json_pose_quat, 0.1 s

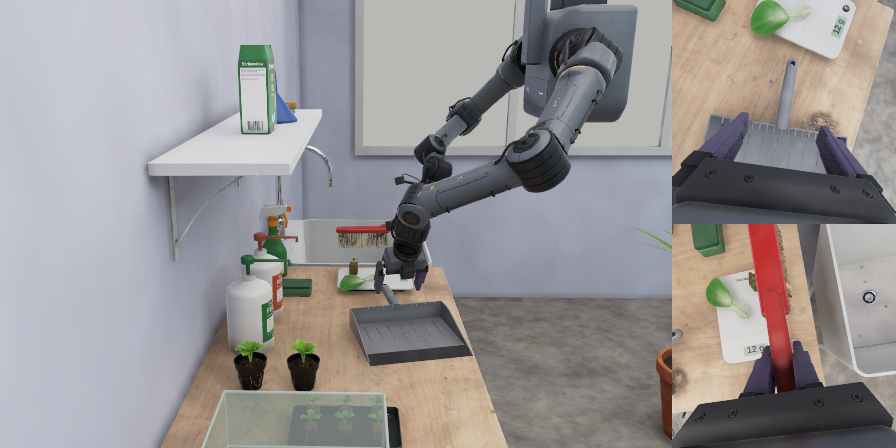R 399 -164 140, 42 1 -91, 1 -100 -1, 26. L 445 193 103, 12 -49 -87, -97 -23 0, 94. Base. Camera 541 1695 688, 4 -96 -27, -100 -4 -1
{"right": {"position": [0.399, -0.164, 0.140], "rotation": [0.006, -0.977, -0.001, -0.213], "gripper": 0.026}, "left": {"position": [0.445, 0.193, 0.103], "rotation": [0.160, 0.758, -0.599, 0.203], "gripper": 0.094}, "base": [0.000, 0.000, 0.000]}

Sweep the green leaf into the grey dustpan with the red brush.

{"right": {"position": [0.399, -0.166, 0.141], "rotation": [0.002, -0.976, 0.002, -0.218], "gripper": 0.000}, "left": {"rotation": [0.159, 0.758, -0.599, 0.203]}}
